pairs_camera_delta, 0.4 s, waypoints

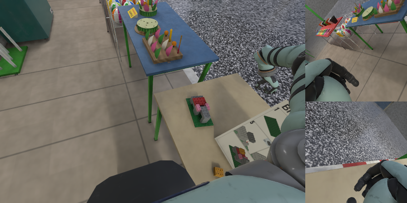R 569 -52 682, -2 56 83, 76 55 -35, 7, tips 15 25 90, 15 53 91, 6 36 62. L -469 31 201, -3 56 83, 0 83 -56, 28, tips 13 -11 104, 13 -67 105, 5 -37 62. Base. Camera 607, 3 -56 -83

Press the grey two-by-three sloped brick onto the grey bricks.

R: position x=+81 y=+124 z=-67 rotation rx=+0.2 ry=+0.7 rz=+1.6 grip=+1 thumb thumb_x=+0 thumb_y=+0 thumb_z=+0 index index_x=+1 index_y=+0 index_z=+0 middle middle_x=+0 middle_y=+0 middle_z=+0 | L: position x=+0 y=+0 z=+0 grip=-1 index index_x=+0 index_y=+0 index_z=+0 middle middle_x=+0 middle_y=+0 middle_z=-1
